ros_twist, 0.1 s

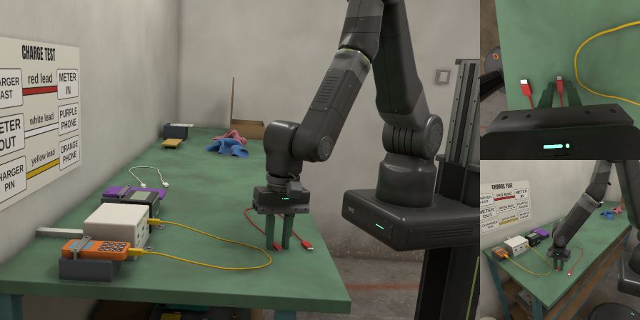R 482 123 13, 0 0 -100, 100 -8 0, 25. Base. Camera 849 893 368, -32 -92 -21, -95 32 6

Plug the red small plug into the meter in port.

twist: {linear: {x: -0.005, y: -0.002, z: -0.003}, angular: {x: -0.04, y: 0.02, z: 0.04}}
gripper: {position: 0.000}
cmd_vel: {linear: {x: 0.000, y: 0.000}, angular: {z: 0.00}}
